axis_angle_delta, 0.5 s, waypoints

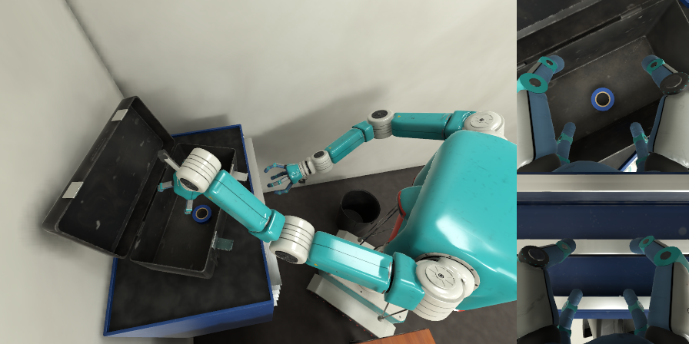R 579 101 96, 65 65 -38, -31 69 65, 82, tips 0 -48 123, 48 0 123, 0 48 123, -48 0 123. L 669 396 387, 51 -1 -86, 60 -71 37, 113, tips 0 63 123, 63 0 123, 0 -63 123, -63 0 123. Camera 285 553 997, 34 -43 -84, -82 -58 -4

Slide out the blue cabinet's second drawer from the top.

right position: 0.1 0.0 -1.1; rotation: 0.93 -0.37 0.06 0.5; gripper: 8.3; thumb: 0.0 0.0 0.0; index: 0.0 0.0 0.0; middle: 0.0 0.0 0.0; ring: 0.0 0.0 0.0
left position: 0.0 0.0 -1.1; gripper: 11.3; index: 0.0 0.0 0.0; middle: 0.0 -0.1 0.0; ring: -0.1 0.0 0.0
